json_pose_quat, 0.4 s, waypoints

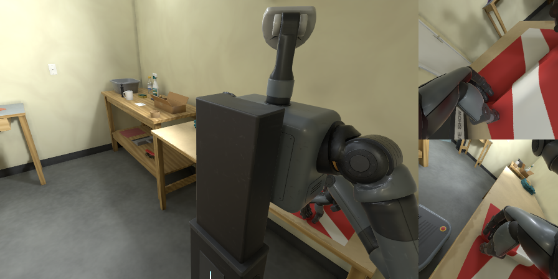R 307 -60 817, 1 0 -100, 5 100 0, 17, tips 16 25 124, 25 61 124, 6 55 125, -13 54 121. L 525 -74 816, 1 -2 -100, 5 100 -2, 30, tips 16 -10 123, 25 -58 124, 6 -54 125, -13 -54 121. Base. Camera -461 -309 1448, 61 69 -40, 76 -65 2
{"right": {"position": [0.307, -0.060, 0.817], "rotation": [0.006, 0.023, 1.000, 0.000], "gripper": 0.017, "thumb": [0.016, 0.025, 0.124], "index": [0.025, 0.061, 0.124], "middle": [0.006, 0.055, 0.125], "ring": [-0.013, 0.054, 0.121]}, "left": {"position": [0.525, -0.074, 0.816], "rotation": [0.006, 0.025, 1.000, -0.008], "gripper": 0.030, "thumb": [0.016, -0.010, 0.123], "index": [0.025, -0.058, 0.124], "middle": [0.006, -0.054, 0.125], "ring": [-0.013, -0.054, 0.121]}, "base": [0.000, 0.000, 0.000]}

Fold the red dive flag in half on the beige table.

{"right": {"position": [0.308, -0.059, 0.811], "rotation": [0.003, 0.023, 1.000, 0.004], "gripper": 0.000, "thumb": [0.017, 0.036, 0.123], "index": [0.024, 0.054, 0.124], "middle": [0.006, 0.047, 0.125], "ring": [-0.013, 0.047, 0.121]}, "left": {"position": [0.525, -0.073, 0.811], "rotation": [0.004, 0.025, 1.000, -0.010], "gripper": 0.021, "thumb": [0.016, -0.012, 0.123], "index": [0.024, -0.052, 0.124], "middle": [0.006, -0.047, 0.125], "ring": [-0.013, -0.047, 0.121]}, "base": [0.000, 0.000, 0.001]}
